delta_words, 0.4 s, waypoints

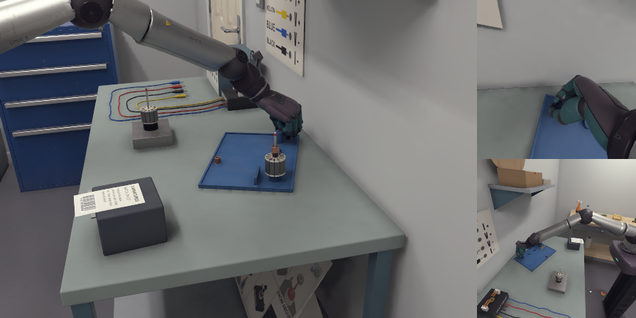R 111 445 1103, 11 95 29, 94 -1 -33, 4, tips 15 33 124, 16 61 125, 7 43 75, -10 40 66, -22 39 60. Base. Camera 469, -2 42 91, 100 4 0

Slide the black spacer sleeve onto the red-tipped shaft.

R down 4 close 4t500504500i500498500m500500499l501500499 B500500500
